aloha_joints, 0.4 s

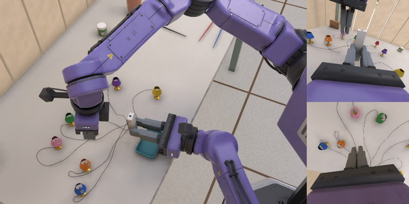R joints -56 141 -126 81 81 96 21, 598 -273 87, 10 -9 -99, -29 -95 6, 7. L joints 51 -4 99 93 -46 65 64, 484 -260 71, 80 -59 -3, -59 -80 11, 19. Torso joints 589. Camera 590 196 774, -20 -58 -79, -94 33 -1
[0.899, -0.075, 1.720, 1.629, -0.803, 1.131, 1.111, 0.20, -0.984, 2.467, -2.193, 1.409, 1.412, 1.677, 0.365, 0.07, 0.589]

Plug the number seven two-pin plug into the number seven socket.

[0.898, -0.075, 1.720, 1.627, -0.804, 1.131, 1.112, 0.00, -0.915, 2.446, -2.159, 1.550, 1.322, 1.876, 0.728, 0.00, 0.590]
